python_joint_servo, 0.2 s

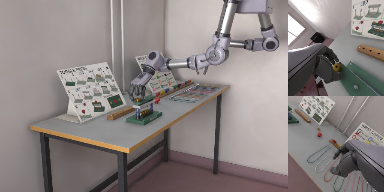R joints -23 22 119 31 -58 -5, 352 -299 182, -4 13 -99, 96 26 0, 13, tips 15 27 125, 22 67 126, 5 43 74, -11 40 66, -27 38 59. L joints 5 -2 77 -38 -71 77, 464 346 127, 0 -1 -100, -38 -93 1, 35, tips 15 -22 124, 23 -72 125, 5 -72 125, -11 -40 66, -27 -38 59. Torso joints 674. Base. Camera -315 1648 496, 48 -85 -23, -87 -49 0
right.servo_j([-0.401, 0.385, 2.078, 0.540, -1.011, -0.084])
right.gripper.move(0.013)
right.move_thumb(0.015, 0.027, 0.125)
right.move_index(0.022, 0.067, 0.126)
right.move_middle(0.005, 0.043, 0.074)
right.move_ring(-0.011, 0.040, 0.066)
right.move_little(-0.027, 0.038, 0.059)
left.servo_j([0.094, -0.036, 1.348, -0.656, -1.237, 1.341])
left.gripper.move(0.035)
left.move_thumb(0.015, -0.022, 0.124)
left.move_index(0.023, -0.072, 0.125)
left.move_middle(0.005, -0.072, 0.125)
left.move_ring(-0.011, -0.040, 0.066)
left.move_little(-0.027, -0.038, 0.059)
torso.move(0.674)
base.move(0.000, 0.000, 0.000)

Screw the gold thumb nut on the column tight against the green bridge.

right.servo_j([-0.401, 0.386, 2.077, 0.543, -1.011, -0.083])
right.move_ring(-0.012, 0.040, 0.066)
left.servo_j([0.252, -0.061, 1.141, -0.694, -1.512, 1.795])
left.move_index(0.023, -0.071, 0.125)
left.move_middle(0.005, -0.073, 0.125)
left.move_ring(-0.012, -0.041, 0.065)
